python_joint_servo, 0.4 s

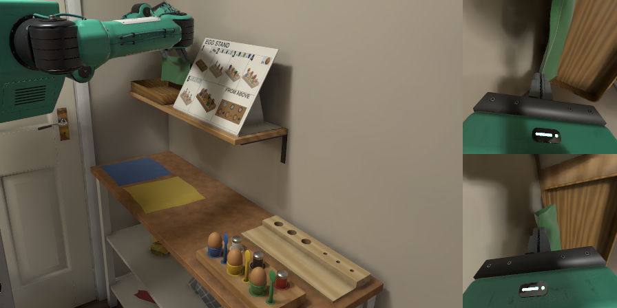R joints 94 5 -85 61 62 -86 -17, 800 -1 508, 48 -14 -87, -82 27 -50, 2. L joints 66 -1 -7 62 11 -97 83, 854 172 506, 48 -14 -87, -83 25 -50, 2. Torso joints 867. Base. Camera -479 -1173 741, 76 54 -35, 59 -81 3
right.servo_j([1.632, 0.091, -1.491, 1.063, 1.083, -1.505, -0.291])
right.gripper.move(0.002)
left.servo_j([1.148, -0.015, -0.120, 1.082, 0.199, -1.699, 1.448])
left.gripper.move(0.002)
torso.move(0.867)
base.move(0.000, 0.000, 0.000)

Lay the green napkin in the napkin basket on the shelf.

right.servo_j([1.613, 0.086, -1.488, 1.033, 1.086, -1.485, -0.317])
left.servo_j([1.149, -0.019, -0.124, 1.043, 0.194, -1.679, 1.445])
left.gripper.move(0.003)
